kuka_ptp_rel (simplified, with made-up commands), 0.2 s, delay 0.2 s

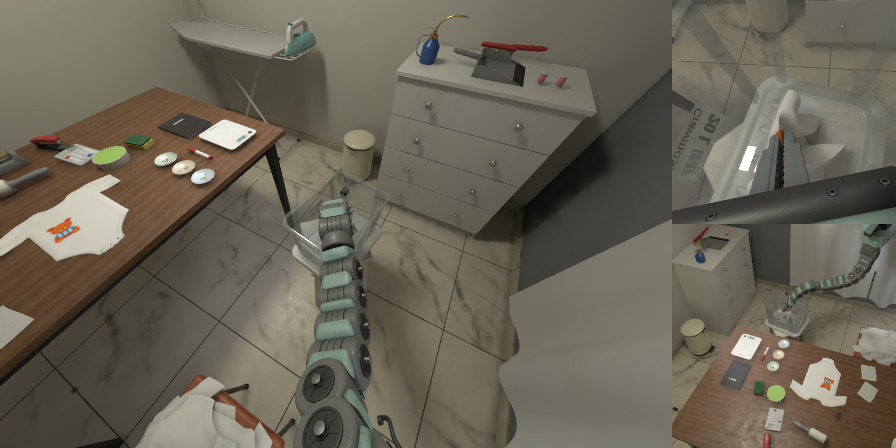R joints 1 17 22 10 17 -22 -163, 722 -442 619, 36 -41 -84, -75 -66 0, 4. Torso joints 75. Base. Head -40 54. Camera 276 -47 1393, 45 -37 -81, -64 -77 0

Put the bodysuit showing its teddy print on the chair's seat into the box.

PTP_REL {A1 0.22, A2 0.14, A3 -0.28, A4 -0.34, A5 -0.30, A6 0.37, A7 -0.33}
GRIP(44.3)
